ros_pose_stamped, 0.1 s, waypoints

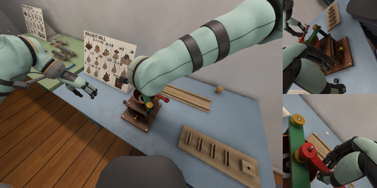R 414 -52 199, 1 -1 -100, 86 -50 1, 16, tips 13 26 105, 19 54 105, 4 54 105. L 392 226 201, 0 0 -100, 9 100 0, 37, tips 13 -14 104, 18 -64 105, 4 -64 105. Base. Head 0 43. Camera 166 1 515, 60 0 -80, 0 -100 0
right_pose: {position: {x: 0.4136, y: -0.0523, z: 0.1989}, orientation: {x: 0.867, y: 0.498, z: 0.001, w: 0.004}}
right_gripper: {position: 0.0156}
right_thumb: {thumb_x: 0.0135, thumb_y: 0.0257, thumb_z: 0.1048}
right_index: {index_x: 0.0185, index_y: 0.0536, index_z: 0.1055}
right_middle: {middle_x: 0.0041, middle_y: 0.0541, middle_z: 0.1048}
left_pose: {position: {x: 0.3925, y: 0.2260, z: 0.2014}, orientation: {x: 0.044, y: 0.999, z: 0.000, w: 0.002}}
left_gripper: {position: 0.0374}
left_thumb: {thumb_x: 0.0129, thumb_y: -0.0143, thumb_z: 0.1041}
left_index: {index_x: 0.0179, index_y: -0.0643, index_z: 0.1050}
left_middle: {middle_x: 0.0037, middle_y: -0.0644, middle_z: 0.1051}
base: {forward: 0.0000, left: 0.0000, turn_left: 0.000}
head: {pan: 0.000, tilt: 0.749}

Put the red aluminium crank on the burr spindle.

right_pose: {position: {x: 0.4135, y: -0.0523, z: 0.1997}, orientation: {x: 0.870, y: 0.494, z: 0.003, w: 0.004}}
right_gripper: {position: 0.0207}
right_thumb: {thumb_x: 0.0135, thumb_y: 0.0226, thumb_z: 0.1048}
right_index: {index_x: 0.0185, index_y: 0.0566, index_z: 0.1055}
right_middle: {middle_x: 0.0041, middle_y: 0.0571, middle_z: 0.1048}
left_pose: {position: {x: 0.3931, y: 0.2255, z: 0.2014}, orientation: {x: 0.046, y: 0.999, z: -0.001, w: 0.003}}
left_gripper: {position: 0.0379}
left_thumb: {thumb_x: 0.0126, thumb_y: -0.0136, thumb_z: 0.1043}
left_index: {index_x: 0.0180, index_y: -0.0647, index_z: 0.1050}
left_middle: {middle_x: 0.0032, middle_y: -0.0646, middle_z: 0.1051}
base: {forward: -0.0002, left: 0.0001, turn_left: 0.001}
head: {pan: -0.005, tilt: 0.745}
